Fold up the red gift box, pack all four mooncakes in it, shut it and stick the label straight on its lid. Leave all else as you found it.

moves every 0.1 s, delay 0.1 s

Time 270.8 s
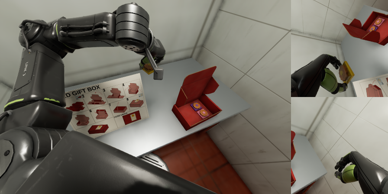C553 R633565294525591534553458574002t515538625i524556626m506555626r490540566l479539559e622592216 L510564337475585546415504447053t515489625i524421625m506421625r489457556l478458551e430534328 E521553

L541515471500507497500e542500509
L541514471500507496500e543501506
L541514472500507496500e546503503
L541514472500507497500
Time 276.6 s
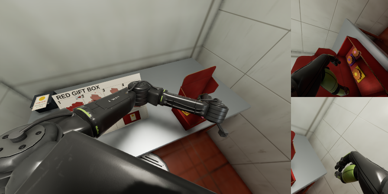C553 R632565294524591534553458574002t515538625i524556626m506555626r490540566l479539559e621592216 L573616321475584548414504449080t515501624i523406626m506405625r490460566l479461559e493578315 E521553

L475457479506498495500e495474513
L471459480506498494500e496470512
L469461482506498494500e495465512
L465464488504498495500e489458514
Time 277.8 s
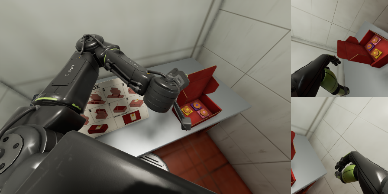C553 R633565294524591534553458574002t515538625i524556626m506555626r490540566l479539559e622591216 L525578324491583556416524451080t515501624i523406626m506405625r490460566l479461559e448544333 E521553

L458486533498501500500
L458487532498501500500
L458487531499501500500
L456488527499501501500
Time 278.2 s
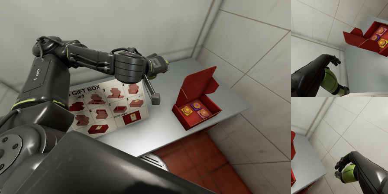C553 R633565294525591534553458574002t515538625i524556626m506555626r490540566l479539559e622592216 L507573338492584554415523452080t515501624i523406626m506405625r490460566l479461559e418545325 E521553

L453489521497500501500
L450490515496499501500e448500462
L448492511496498501500e452500458
L448493508496498501500
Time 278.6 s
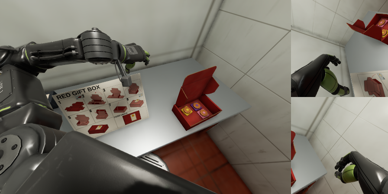C553 R633565294525591534553458574002t515538625i524556626m506555626r490540566l479539559e622592216 L486569345490587549416519450080t515501624i523406626m506405625r490460566l479461559e395545309 E521553

L448493508496498501500
L448492509496498502500
L448492508496498502500
L448493508496498502500
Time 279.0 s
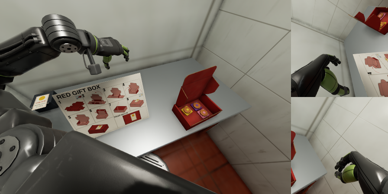C553 R633565294525591534553458574002t515538625i524556626m506555626r490540566l479539559e623591216 L463566349487589543417514447080t515501624i523406626m506405625r490460566l479461559e382548290 E521553

L448493508496497502500
L448493508495497502500
L448493508495498502500
L450498510495499501500
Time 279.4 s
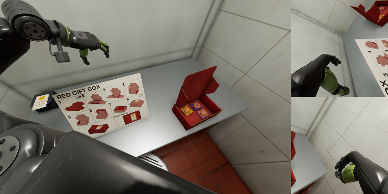C553 R633565294525591534553458574002t515538625i524556626m506555626r490540566l479539559e623591216 L440563353484592537418508443080t515501624i523406626m506405625r490460566l479461559e376550278 E521553

L454507512494500500500
L458518514493501499500
L461527517493502498500
L463533519492503497500
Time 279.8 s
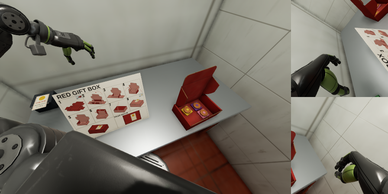C553 R633565294525591534553458574002t515538625i524556626m506555626r490540566l479539559e623592216 L421570359486595527418504444080t515501624i523406626m506405625r490460566l479461559e375550272 E521553

L464534519492503497500
L465534518492503497500
L467535516493503497500
L470538510495503499500
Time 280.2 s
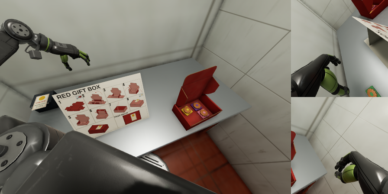C553 R633565294525591534553458574002t515538625i524556626m506555626r490540566l479539559e623592216 L406586367493599516415502447080t515501624i523406626m506405625r490460566l479461559e376550277 E521553

L474541502
L478544496500500501500
Re500500499 L479546493501499502500e498504494
L482547493501499502500
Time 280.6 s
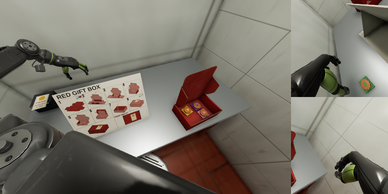C553 R633565294525591534553458574002t515538625i524556626m506555626r490540566l479539559e623592216 L395607366492599514415500448080t515501624i523406626m506405625r490460566l479461559e376551277 E521553

L486547494502499501500
L491544495
L496533498
L500519499500500501500
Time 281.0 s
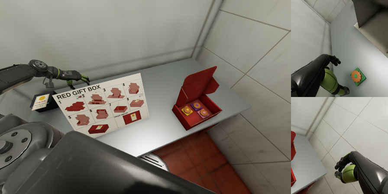C553 R633565294525591534553458574002t515538625i524556626m506555626r490540566l479539559e623592216 L390625365491598515415501447080t515501624i523406626m506405625r490460566l479461559e377552278 E521553

L501507499
L501500499
hold
hold
hold
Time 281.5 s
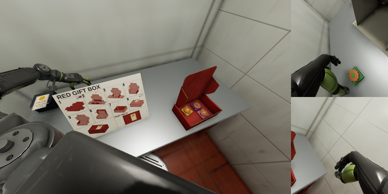C553 R633565294525591534553458574002t515538625i524556626m506555626r490540566l479539559e623591216 L390628365490598515415500447080t515501624i523406626m506405625r490460566l479461559e377552279 E521553

hold
L503499499
hold
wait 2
L501516498
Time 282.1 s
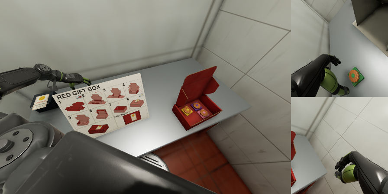C553 R633565294525591534553458574002t515538625i524556626m506555626r490540566l479539559e623591216 L391628365490598515415500447080t515501624i523406626m506405625r490460566l479461559e377552279 E521553

L502533497500499500500
L501535497
L501529498
L500521499
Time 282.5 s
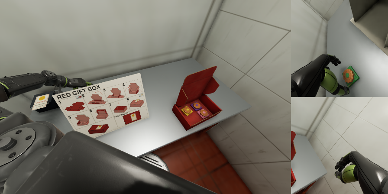C553 R633565294525591534553458574002t515538625i524556626m506555626r490540566l479539559e623591216 L391641364490598514416500446080t515501624i523406626m506405625r490460566l479461559e379554285 E521553

L500513499
L501506499
hold
hold
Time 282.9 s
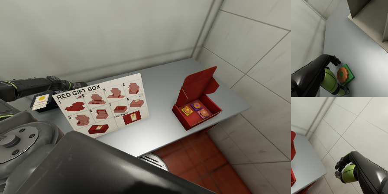C553 R633565294525591534553458574002t515538625i524556626m506555626r490540566l479539559e623591216 L391646364490598515416500446080t515501624i523406626m506405625r490460566l479461559e380555287 E521553

hold
Lt500488500i500511500m500512500
hold
Lt500489500i500510500m500512500
Lt500501500i500499500m500501500
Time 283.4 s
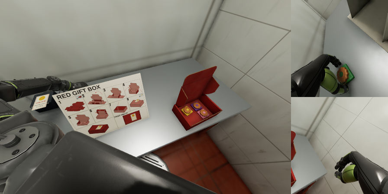C553 R633565294525591534553458574002t515538625i524556626m506555626r490540566l479539559e623592216 L391646364490598515416500446059t515491625i523416626m506416625r490460566l479461559e380555287 E521553

Lt500494500i500503500m500503500l500500499
Lt500486499i500507500m500506499r500500497l501500497
Lt501479497i499511499m500510498
Lr500500497l501499497
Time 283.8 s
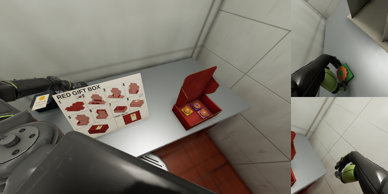C553 R633565294525591534553458574002t515538625i524556626m506555626r490540566l479539559e623591216 L391646364490598515416500446054t515487625i524418626m506419625r490460564l479461558e380555287 E521553

Lt502480497i499512499m500511498r500500497l501500498
Ll500500498
Lr500500497l500500498
Lt501480497l500500498
Lr500499497l500499498
L500489499
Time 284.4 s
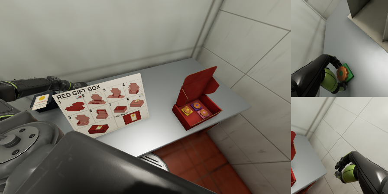C553 R633565294525591534553458574002t515538625i524556626m506555626r490540566l479539559e623591216 L391646364490598515416500446053t515487625i524419626m507420625r490460559l479460553e380555287 E521553

L500472499
L502459499r499499499l500499499
L503452501500501501500
L508450506498504503500
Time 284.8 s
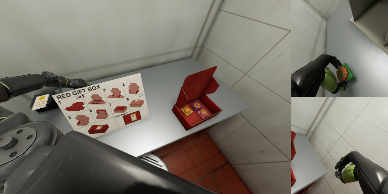C553 R633565294525591534553458574002t515538625i524556626m506555626r490540566l479539559e623591216 L392634364490598515415500447053t515487625i524419626m507420625r490459557l478459552e377552280 E521553

L516453514496508506500r500499499l500499499
L523455520495512508500
L525456523495513509500
L526457521495513509500
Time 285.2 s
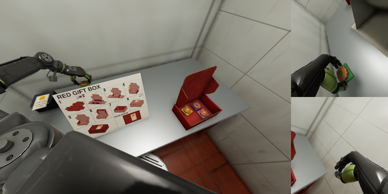C553 R633565294525591534553458574002t515538625i524556626m506555626r490540566l479539559e623591216 L398613371483598512409489459053t515487625i524419626m507420625r490458556l478458551e380551288 E521553

Re500500499 L528457517496511507500e517492531
L530458506498506501500e511490518
L531459493501500493500
L532462483503496487500
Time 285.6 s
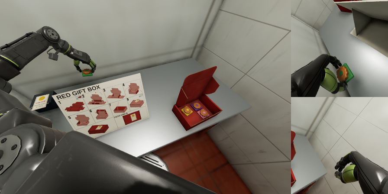C553 R633565294525591534553458574002t515538625i524556626m506555626r490540566l479539559e623591215 L410595376479597510406482472053t515487625i524419626m507420625r490458556l478458551e384549294 E521553

L533462480504494485500
L533463479504494484500
L534464480504494484500
L534464480503494484500
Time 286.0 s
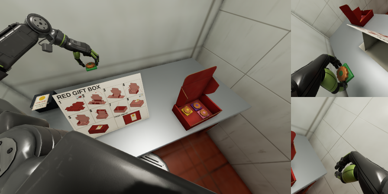C553 R633565294525591534553458574002t515538625i524556626m506555626r490540566l479539559e623591216 L426579368500599515407505463053t515487625i524419626m507420625r490458556l478458551e380550286 E521553

L534463480503494484500
L536467480504495486500
L540473481504496490500
L545481484503497495500
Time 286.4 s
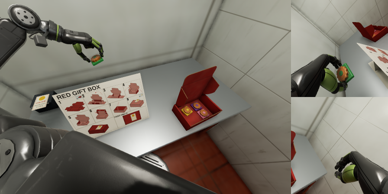C553 R633565294525591534553458574002t515538625i524556626m506555626r490540566l479539559e623591216 L442565360519596521414527456053t515487625i524419626m507420625r490458556l478458551e378550281 E521553

L551489487503499500500
L553494489503501503500
L554494489503501504500
L554494488503500504500e519486532
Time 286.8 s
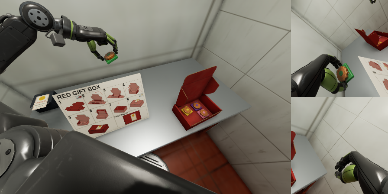C553 R633565294525591534553458574002t515538625i524556626m506555626r490540566l479539559e623591216 L464560355518595525414528457053t515487625i524419626m507420625r490458556l478458551e382547291 E521553

L554494488503500504500
L553494488504500504500
L553495487503500504500
L551497485502501503500e535480533
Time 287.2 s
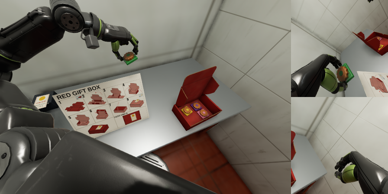C553 R633565294525591534553458574002t515538625i524556626m506555626r490540566l479539559e623592216 L488559350511595530413524458053t515487625i524419626m507420625r490458556l478458551e394540307 E521553

L548502481
L543509476500501500500
L539516471497501498500
L537520468496501496500
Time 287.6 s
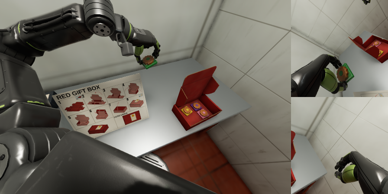C553 R633565294525591534553458574002t515538625i524556626m506555626r490540566l479539559e622592215 L508561342510595530411522459053t515487625i524419626m507420625r490458556l478458551e408535318 E521553

L536521468496502495500e530500517
L536521468496502496500
L536520467496501496500
L536520467495501496500
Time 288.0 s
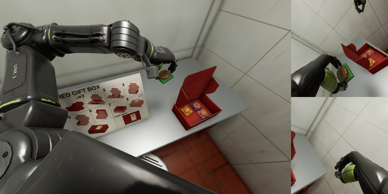C553 R633565294525591534553458574002t515538625i524556626m506555626r490540566l479539559e622591216 L525571327516596524412524460053t515487625i524419626m507420625r490458556l478458551e424535326 E521553

L536520468495502496500
L536522470496501497500e546509513
L535525474496500499500
L534530480495500504500
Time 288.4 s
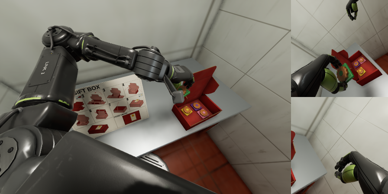C553 R633565294525591534553458574002t515538625i524556626m506555626r490540566l479539559e622591215 L541581314520597517412525459053t515487625i524419626m507420625r490458556l478458551e445540332 E521553

L534536488495499509500
L534539493495498511500
L533540494495498512500e550511494
L533540495495498513500
